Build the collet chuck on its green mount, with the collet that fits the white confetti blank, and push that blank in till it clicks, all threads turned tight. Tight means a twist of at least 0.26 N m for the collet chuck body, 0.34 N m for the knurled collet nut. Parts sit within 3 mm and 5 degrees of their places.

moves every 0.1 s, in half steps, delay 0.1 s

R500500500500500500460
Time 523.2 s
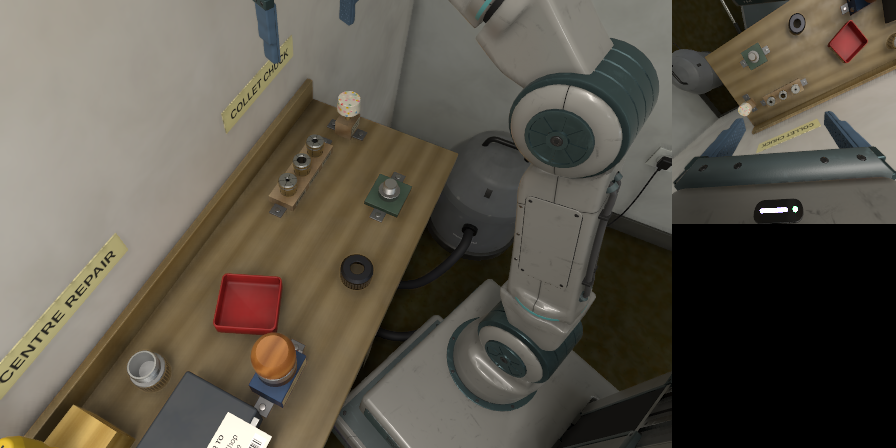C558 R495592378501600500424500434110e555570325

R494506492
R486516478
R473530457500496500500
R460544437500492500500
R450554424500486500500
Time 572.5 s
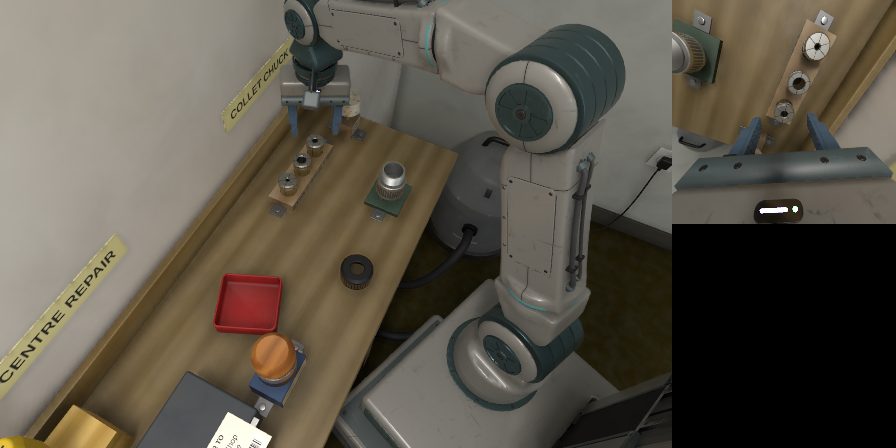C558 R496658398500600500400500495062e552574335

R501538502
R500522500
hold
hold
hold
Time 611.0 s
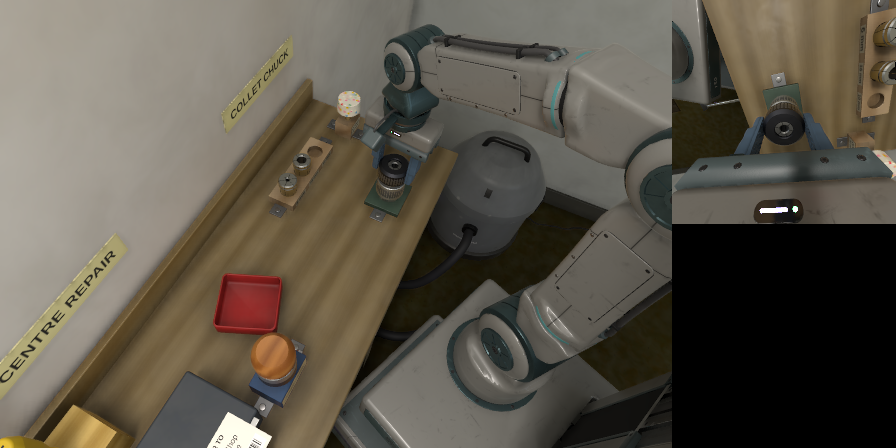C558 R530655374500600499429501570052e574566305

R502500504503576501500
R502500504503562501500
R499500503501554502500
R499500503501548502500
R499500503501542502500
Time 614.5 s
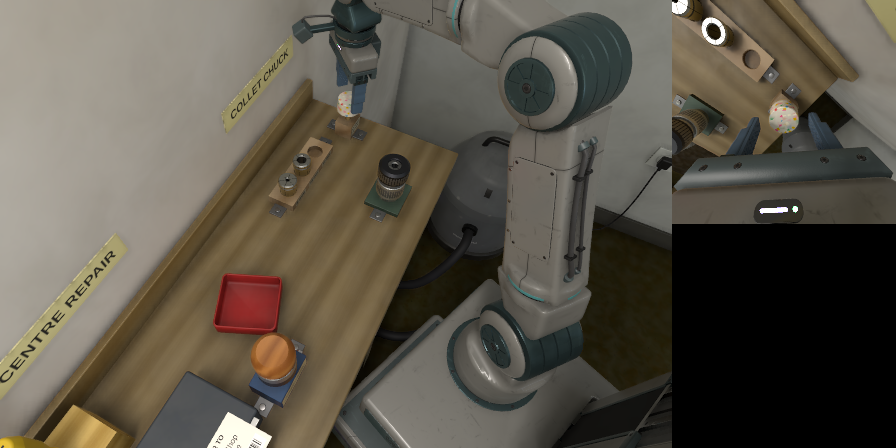C558 R511654416501600500467500594067e558576344

R500516500
hold
R500500500
hold
R500500500500500500460
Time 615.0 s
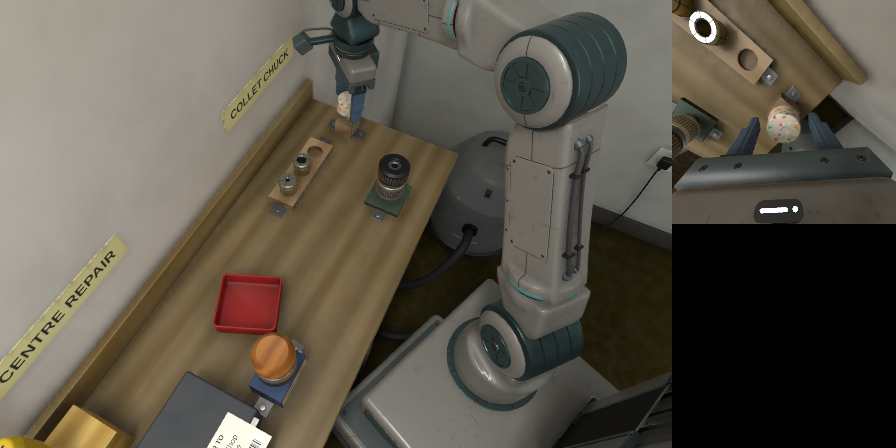C558 R511657416500600500467500594067e557576344

R500500500500500500460
R500500500500500500460
R500500500500500500490
R500496500500500500490
R500484500500500500490
R500464500
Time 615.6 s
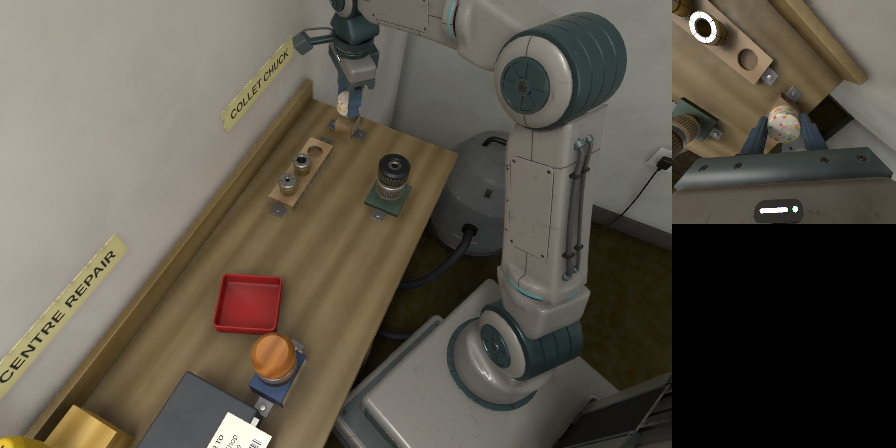C558 R511656416501600500467500594043e557576344

R502438499
R505418491
R516418465
R527432436
R537452414
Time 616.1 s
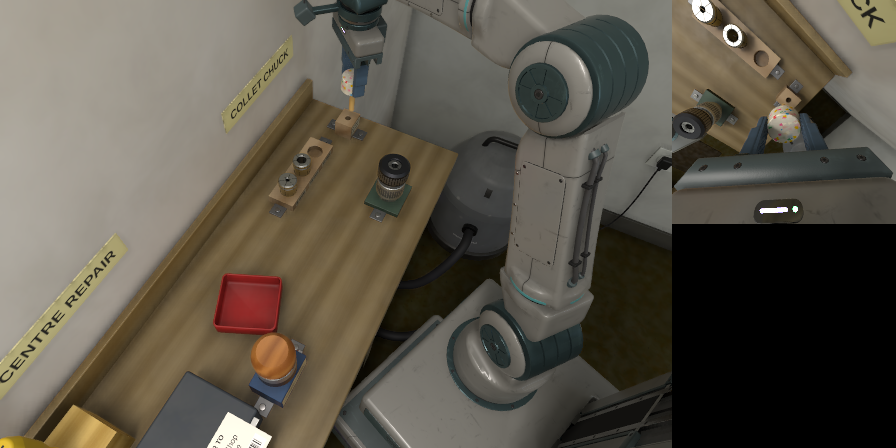C558 R514639410500600501467500594043e561572335

R542468406
R543480403
R543482401
R542486406
R539488414
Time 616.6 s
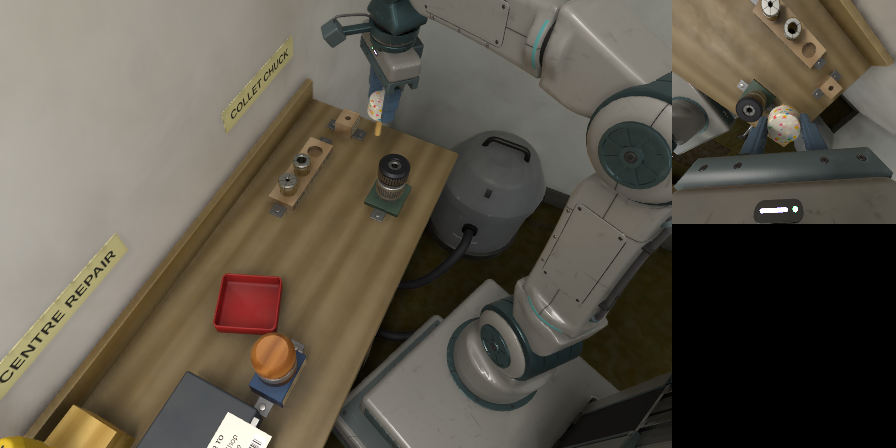C558 R525633385500600501467499594043e571566310

R530494433
R522496454
R511498476
hold
hold
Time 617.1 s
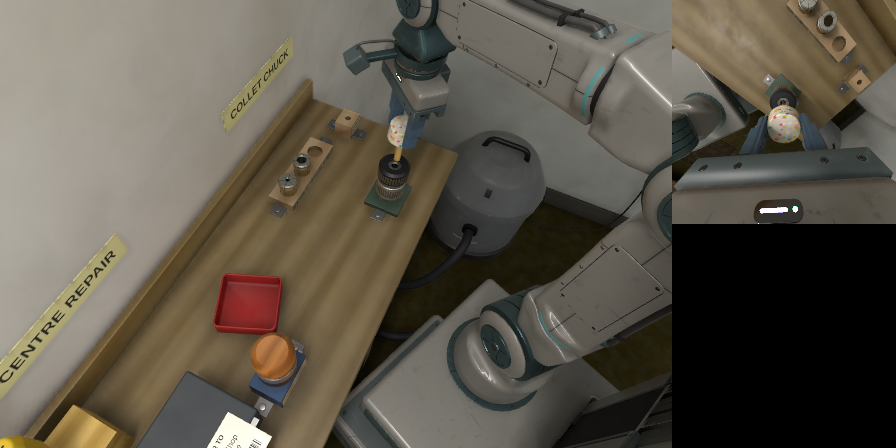C558 R530632375500600500467500594043e576566300

hold
R498512501
R498522501
R498528501
R500522500
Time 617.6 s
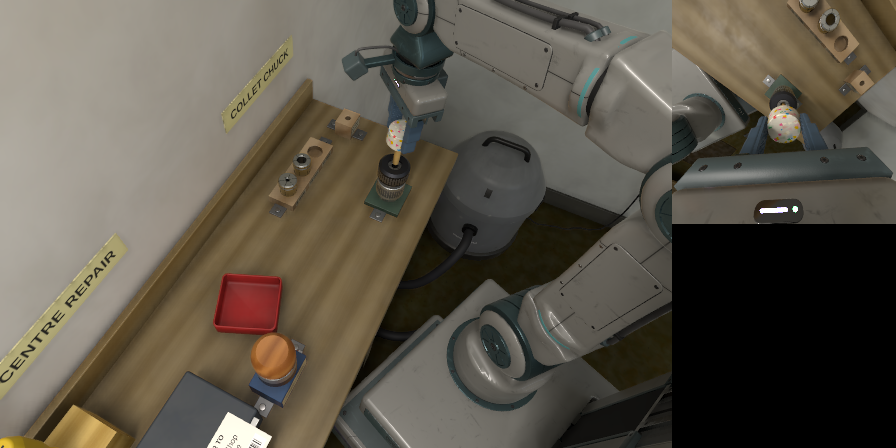C558 R530636375500600500467500594043e575566300

R500514500
hold
hold
hold
R500514500
R500528500
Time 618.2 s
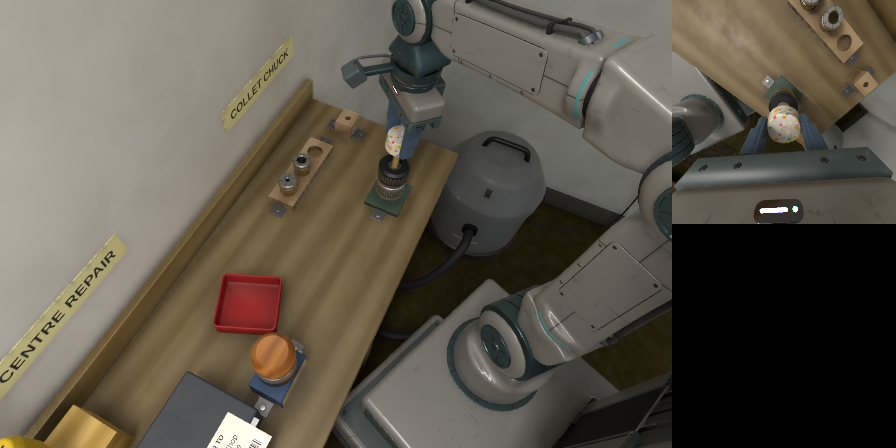C558 R530638375500600500467500594043e575566301

R500538500
R500536500
R500528500
R500518500
R500512500
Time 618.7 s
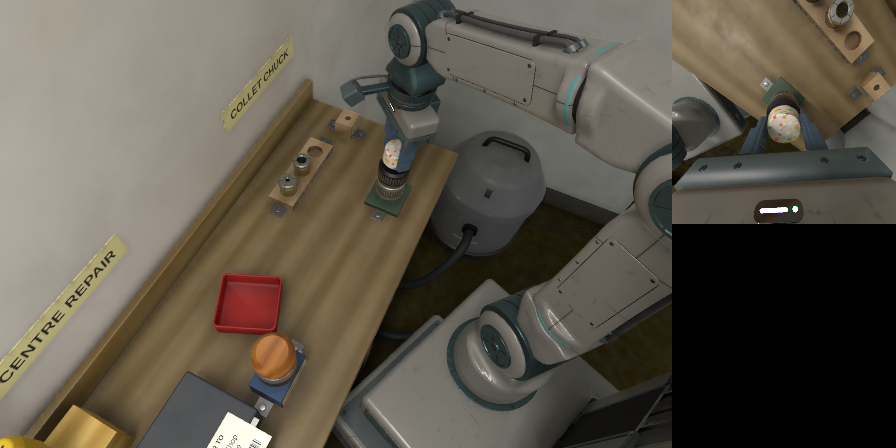C558 R530646375500600500467500594043e575566302

R501516502
R501520502
R501524502
R501526502
hold
hold
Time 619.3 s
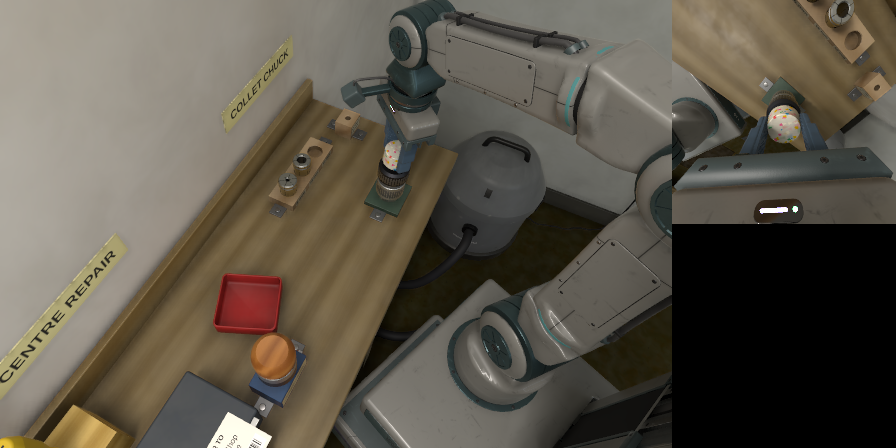C558 R530646375500600500467500594043e574566302

R499514503
R501504502
R501498502
R501494502
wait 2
R500500500
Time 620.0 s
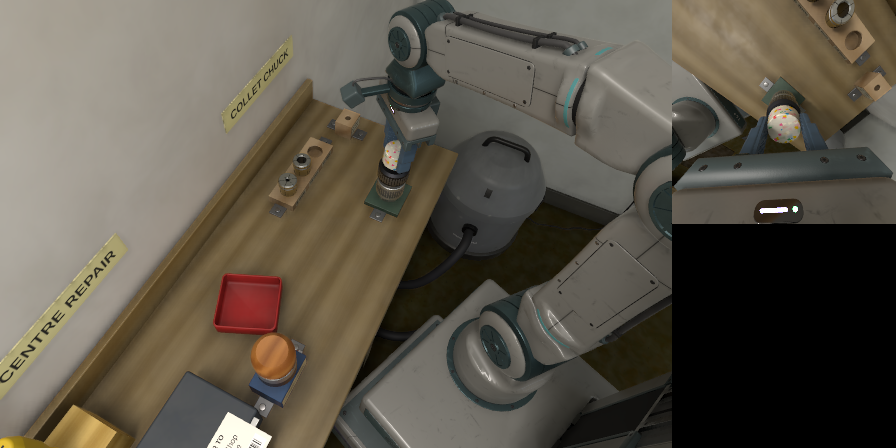C558 R530646375500600500467500594043e575566302

hold
hold
hold
R500500500500500500536
hold
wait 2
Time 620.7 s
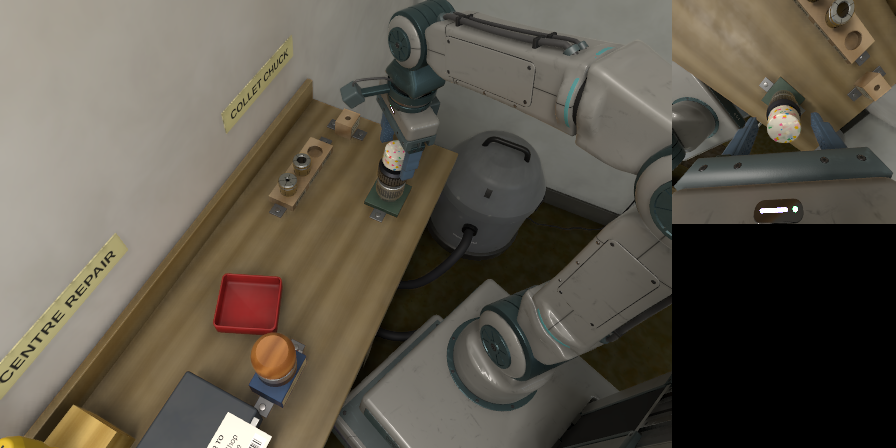C558 R530646375500600501467500594079e575566302

R500498500
R500482500
R501462502
R501438502
R500422500
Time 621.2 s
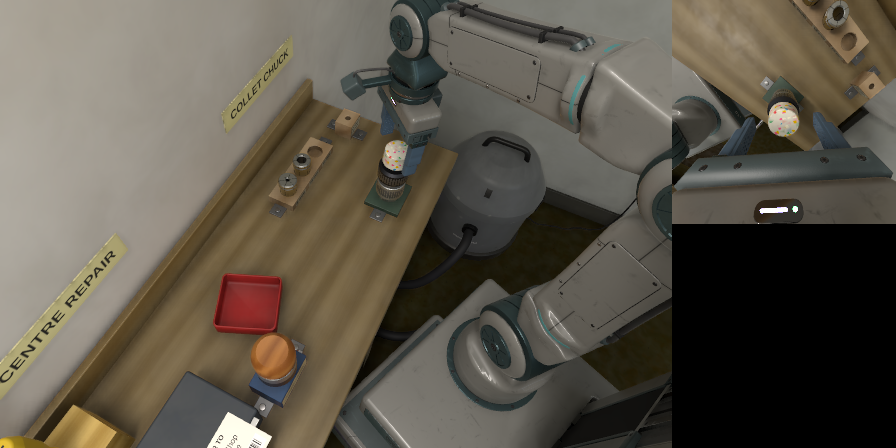C558 R530639375500600500467500594079e575566301

R500424500
R500442500
R500468500
R500486500
hold
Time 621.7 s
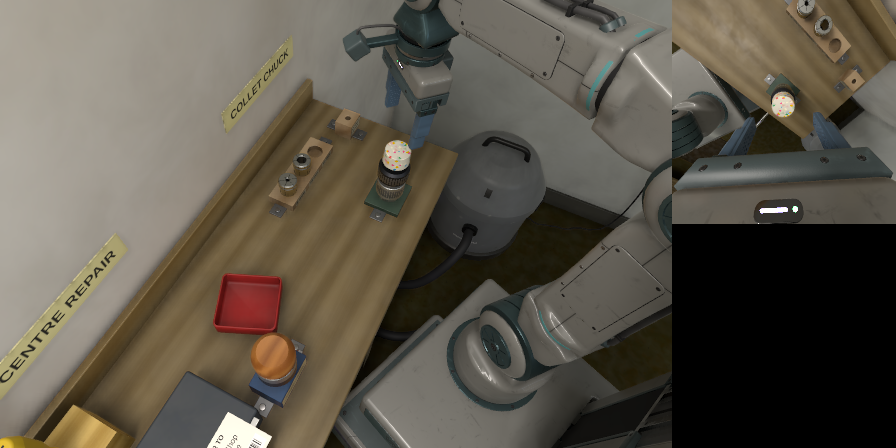C558 R530626375500600500467500594079e576566299

hold
hold
hold
hold
hold
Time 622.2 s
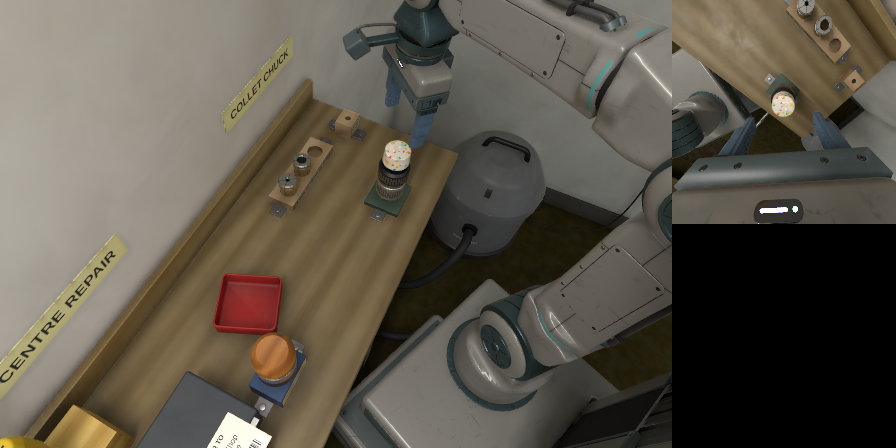C558 R530626375500600500467500594079e576566300

hold
hold
hold
hold
hold
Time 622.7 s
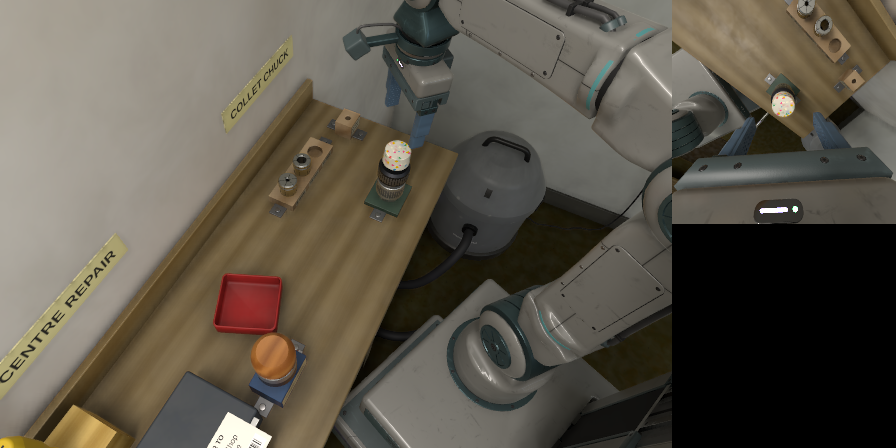C558 R530626375500600500467500594079e576566300

done
